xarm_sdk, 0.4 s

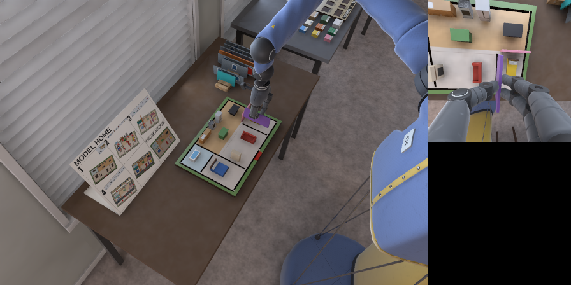R 583 -376 137, -2 -8 -100, -28 -96 8, 0, tips 0 -12 176, 15 10 178, -15 10 178. Base. Camera 526 592 1285, 14 -55 -82, -97 -26 1
arm.set_servo_cartesian([583.0, -375.7, 136.6, 175.5, -0.2, -16.1])
arm.set_gripper_position(0)
arm.move_thumb(0.0, -11.7, 175.9)
arm.move_index(15.2, 10.2, 177.8)
arm.move_middle(-15.2, 10.1, 177.8)
base.move(0.0, 0.0, 0.0)

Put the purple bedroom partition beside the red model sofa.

arm.set_servo_cartesian([581.7, -375.5, 97.0, 175.9, 0.0, -16.1])
arm.move_thumb(0.0, 13.6, 161.2)
arm.move_index(15.2, -10.3, 167.8)
arm.move_middle(-15.2, -10.1, 167.6)
